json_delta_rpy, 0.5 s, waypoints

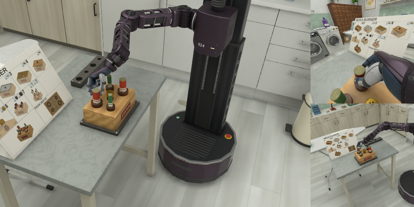R 722 -260 150, 61 35 -71, 48 -88 -2, 15, tips 13 19 104, 13 56 105, 6 37 53, -8 34 48, -18 34 44. Base. Camera 1599 446 996, -70 -34 -63, -47 88 5

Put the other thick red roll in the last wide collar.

{"arm": {"position": {"x": 0.6, "y": -0.5, "z": 3.8}, "grip": 0.20, "thumb": {"thumb_x": 0.1, "thumb_y": -2.3, "thumb_z": 0.0}, "index": {"index_x": -0.1, "index_y": 2.2, "index_z": 0.1}, "middle": {"middle_x": 0.0, "middle_y": 0.1, "middle_z": 0.0}, "ring": {"ring_x": -0.1, "ring_y": 0.1, "ring_z": -0.3}, "little": {"little_x": 0.0, "little_y": 0.1, "little_z": 0.0}}}
